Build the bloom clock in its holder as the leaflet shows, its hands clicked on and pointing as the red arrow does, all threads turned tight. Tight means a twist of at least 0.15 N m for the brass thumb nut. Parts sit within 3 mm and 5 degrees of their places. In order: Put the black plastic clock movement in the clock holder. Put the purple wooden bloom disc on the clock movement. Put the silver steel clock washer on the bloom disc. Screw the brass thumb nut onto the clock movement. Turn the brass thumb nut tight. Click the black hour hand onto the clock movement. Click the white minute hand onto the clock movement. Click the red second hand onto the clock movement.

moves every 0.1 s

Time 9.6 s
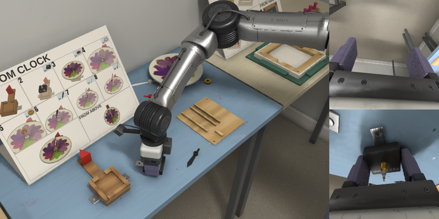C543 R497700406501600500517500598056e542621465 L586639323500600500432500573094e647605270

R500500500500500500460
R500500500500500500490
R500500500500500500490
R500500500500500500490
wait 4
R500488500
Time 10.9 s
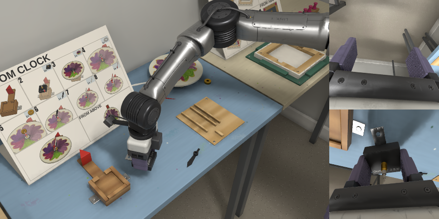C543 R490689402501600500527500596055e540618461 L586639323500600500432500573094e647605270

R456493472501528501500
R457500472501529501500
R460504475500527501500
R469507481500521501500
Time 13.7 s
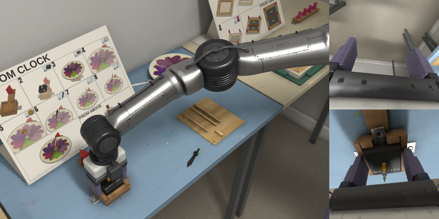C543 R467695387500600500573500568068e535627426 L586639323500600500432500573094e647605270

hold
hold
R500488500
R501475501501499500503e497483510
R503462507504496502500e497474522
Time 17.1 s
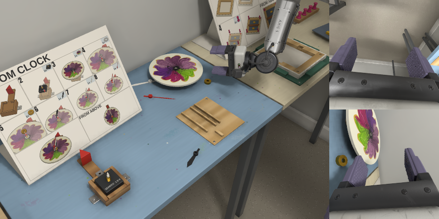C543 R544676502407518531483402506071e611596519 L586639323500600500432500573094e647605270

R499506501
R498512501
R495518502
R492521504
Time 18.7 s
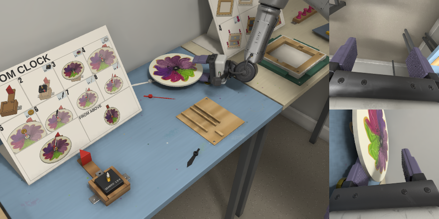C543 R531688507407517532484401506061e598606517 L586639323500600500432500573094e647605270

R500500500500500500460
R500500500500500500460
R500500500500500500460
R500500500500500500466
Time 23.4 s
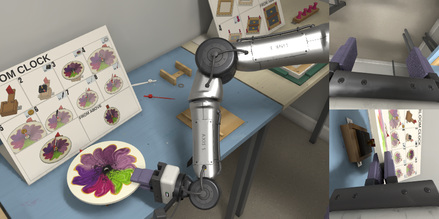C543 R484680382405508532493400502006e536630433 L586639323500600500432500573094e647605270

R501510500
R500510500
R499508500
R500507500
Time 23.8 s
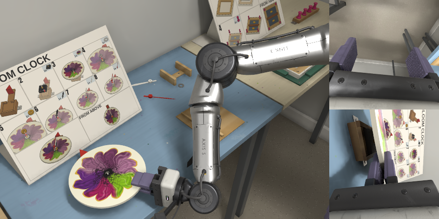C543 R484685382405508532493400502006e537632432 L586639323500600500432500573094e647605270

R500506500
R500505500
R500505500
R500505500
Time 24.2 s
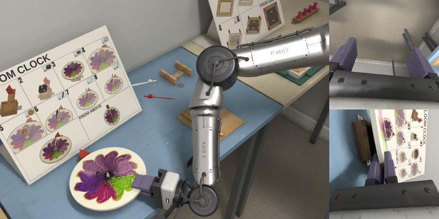C543 R484687382405508532493400502006e537634431 L586639323500600500432500573094e647605270

R500505500
R500504500
R500504500
hold
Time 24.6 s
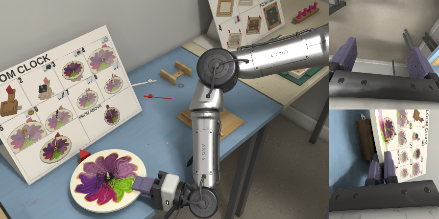C543 R484689382405508532493400502006e537635431 L586639323500600500432500573094e647605270

hold
hold
R500500500500500500530
hold
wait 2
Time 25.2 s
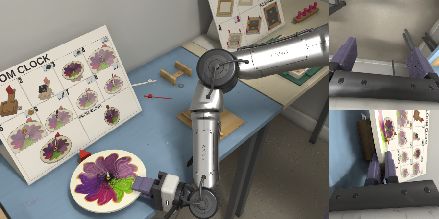C543 R484690382405507532493400502012e537635431 L586639323500600500432500573094e647605270

hold
hold
hold
hold
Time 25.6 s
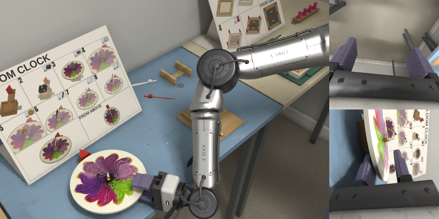C543 R484690382405507532493400502036e537635431 L586639323500600500432500573094e647605270

R505500498
R515499494
R521498492e499498495
R521498493
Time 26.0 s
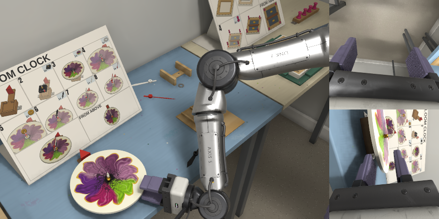C543 R491689379405507531493400502036e537635429 L586639323500600500432500573094e647605270

R514498495
R506500498
R501500500
hold
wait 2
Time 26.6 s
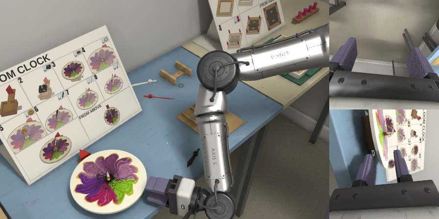C543 R494689379405507532493400502036e537635429 L586639323500600500432500573094e647605270

R500488500496501497497
R501476503491501494497
R502466514485502491500
R504464528481503489500
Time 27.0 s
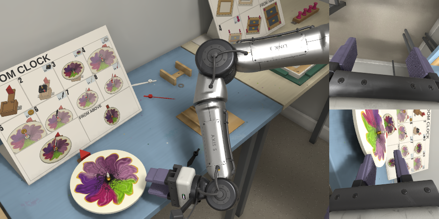C543 R494680381407520532485402515033e536630437 L586639323500600500432500573094e647605270

R507476543480504488500e507476559
R510492553480505488500
R511502557481506488500
R512507558481507488500
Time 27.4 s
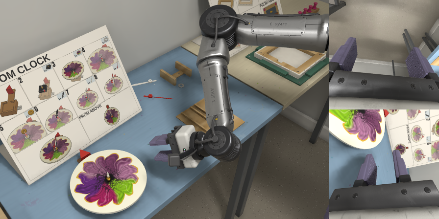C543 R497674399414542529471413541033e542621464 L586639323500600500432500573094e647605270

R511508557482509487500
R511508557482509487500
R511507557483510487500
R512507558484511486500
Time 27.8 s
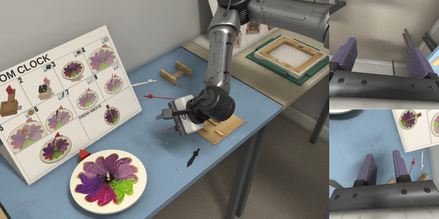C543 R503677427430568524463438569033e556614489 L586639323500600500432500573094e647605270

R513507556484511486500
R513507556485512486500
R512507556486513486500e540487531
R512507557486513486500e539490526
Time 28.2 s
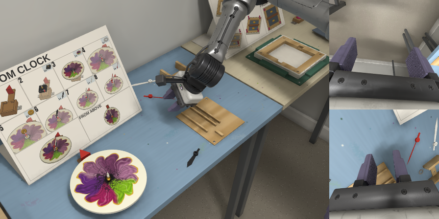C543 R508680449448583518466460585033e574607505 L586639323500600500432500573094e647605270

R513506556487514485500e536492521
R513506557489514485500
R513506557490515485500
R512506556490515484500
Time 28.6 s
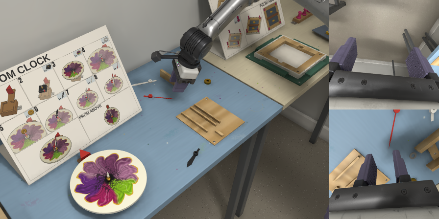C543 R514683477474596509482486597033e588603512 L586639323500600500432500573094e647605270

R512511552491514484500
R511516545493514486500e503505502
R508519530495511488500
R504519515497507492500
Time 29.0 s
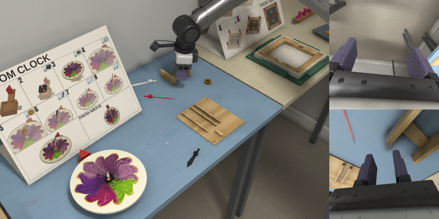C543 R518689497496600501500499600033e589604513 L586639323500600500432500573094e647604270

R502512505499504496500
hold
hold
hold
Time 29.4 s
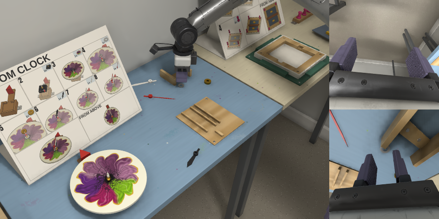C543 R519692498500600500504500600033e587605512 L586639323500600500432500573094e647605270

R500503501
R500507502
R500512501
R500515500
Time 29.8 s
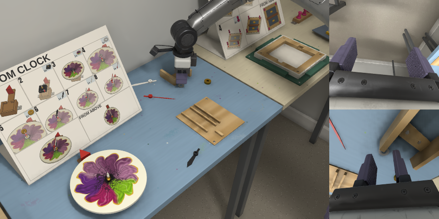C543 R518695498500600500504500600033e586605512 L586639323500600500432500573094e647605270

R500516500
R500514500
R500511500
R500508501
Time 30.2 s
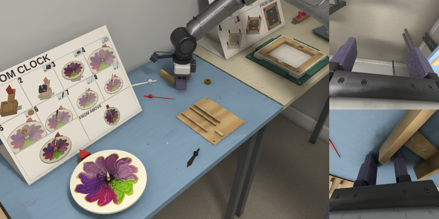C543 R519702498500600500504500600033e583606510 L586639323500600500432500573094e647605270

R500504500
R500503500500500500468
hold
hold
hold
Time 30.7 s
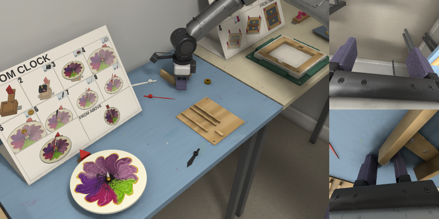C543 R518702499500600500504500600030e583606510 L586639323500600500432500573094e647605270

hold
hold
hold
hold
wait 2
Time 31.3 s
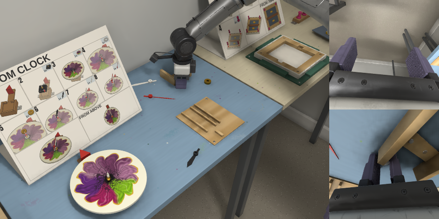C543 R518702499500600500504500600020e583606510 L586639323500600500432500573094e647605270

R501491499
R500477497
R496464491500499500500
R490459481500498500500e507495503
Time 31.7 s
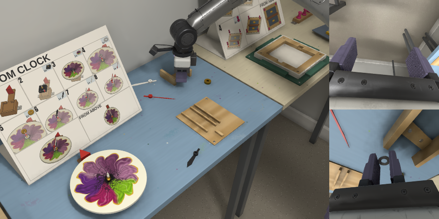C543 R518690496500600500503500600020e586604512 L586639323500600500432500573094e647605270

R482469466500497500500e494502497
R477484453500497500500
R475493446500496500500
R475496447500496500500
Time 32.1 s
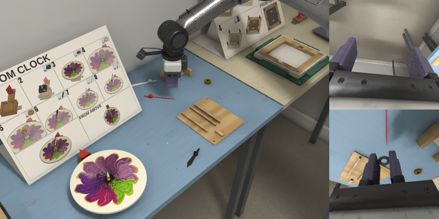C543 R508684476500600500498500600020e579606508 L586639323500600500432500573094e647605270

R475496448500497500500
R475495447500497500500
R475495447499496500500
R475496447499496500500
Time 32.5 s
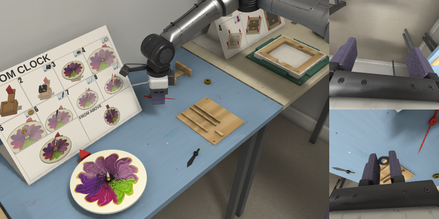C543 R497682453500600500492500600020e564610497 L586639323500600500432500573094e647605270

R475496448500497500500
R474496447500497501500
R474496447500496501500
R475496447500496500500e470504457
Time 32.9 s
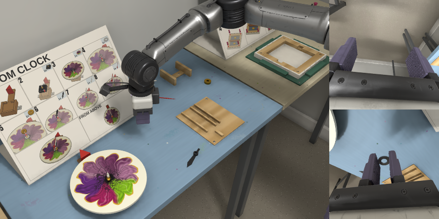C543 R486680429500600500487500599020e550614481 L586639323500600500432500573094e647605270

R476495447500496500500e474503455
R475494448500497501500e476505453
R476498448500497500500e478505448
R475496448500496500500
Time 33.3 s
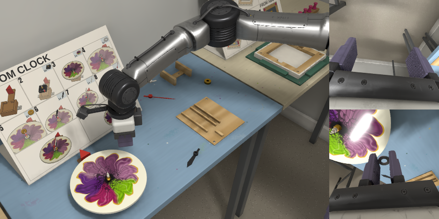C543 R476678406501600500482500598020e539616459 L586639323500600500432500573094e647605270

R476497450500496501500
R478501454500497501500
R484505466
R490509479500498501500
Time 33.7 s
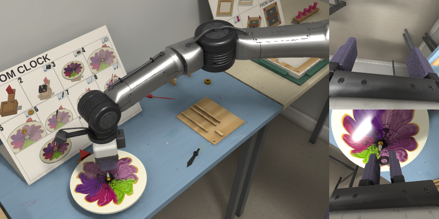C543 R468679388500600500478500598020e534619435 L586639323500600500432500573094e647604270

R495507491
hold
hold
hold
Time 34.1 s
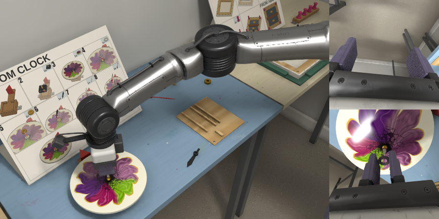C543 R467680387499600500477500597020e534620431 L586639323500600500432500573094e647604270

R500506501501500499500
R499512501
R500515500
R500514500
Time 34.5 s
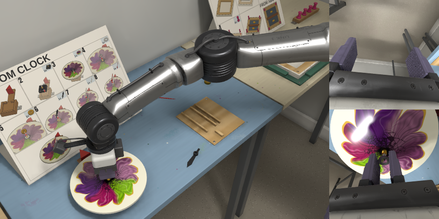C543 R467685387500600501477500597020e535622429 L586639323500600500432500573094e647604270

R499512501
R500510500
R500508500
R500506500
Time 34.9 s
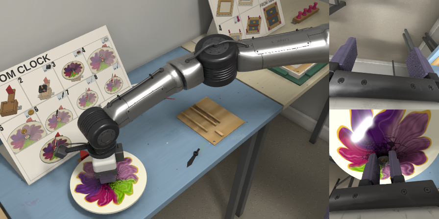C543 R466688387500600500477500597020e535625428 L586639323500600500432500573094e647604270

R500506500
R500508500
R501508500
R501508500
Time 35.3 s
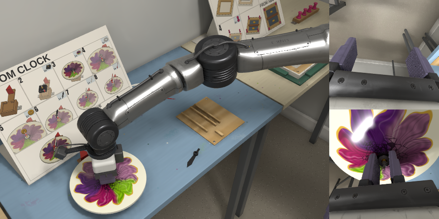C543 R466690387501600500477500597020e535625427 L586639323500600500432500573094e647604270

R501508501
hold
hold
hold
R501501500500500500512
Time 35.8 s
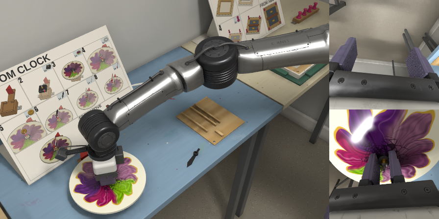C543 R466690387500600500477500597020e535626427 L586639323500600500432500573094e647604270

hold
hold
hold
hold
hold
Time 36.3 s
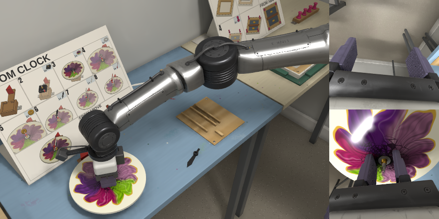C543 R467691387500600500477500597032e535626427 L586639323500600500432500573094e647604270

hold
hold
R500488500
R501476502500499500506e497484511
R507469513500496500500
